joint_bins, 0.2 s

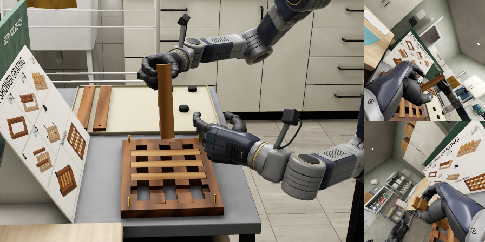R joints 69 46 -93 101 121 -22 15, 502 -45 1124, 0 100 -1, 100 0 0, 28, tips 15 25 125, 24 68 125, 6 68 125, -10 43 56, -22 42 51. L joints -28 6 63 100 90 -88 12, 434 149 1097, -1 -100 7, -100 1 -6, 32, tips 15 -15 124, 15 -79 125, 6 -44 74, -10 -40 66, -21 -39 60. Torso joints 657. Base. Camera 733 1140 1545, -21 -89 -41, -98 22 2

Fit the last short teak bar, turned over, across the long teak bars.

128 128 128 128 128 128 128 35 128 128 128 128 128 128 128 128 128 128 128 128 128 128 128 158 130 88 126 127 137 129 84 128 128 128 128 128 128 128 128 128 128 128 128 128 128 128 128 128 128 128
